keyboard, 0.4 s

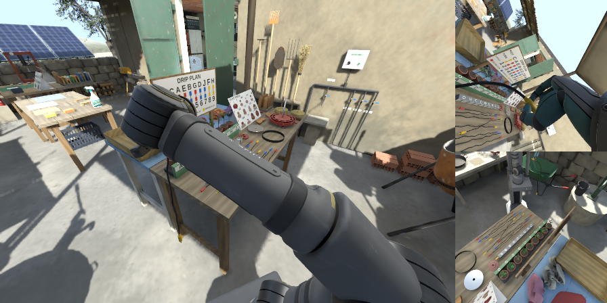R -87 177 380, 23 79 57, -29 -50 81, 3, tips 16 27 91, 15 48 91, 5 38 53. Base. Head -20 34. Camera 1513, 0 57 83, 100 0 0

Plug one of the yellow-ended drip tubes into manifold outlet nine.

> a1 s1 x3 B 8 -22 1.3
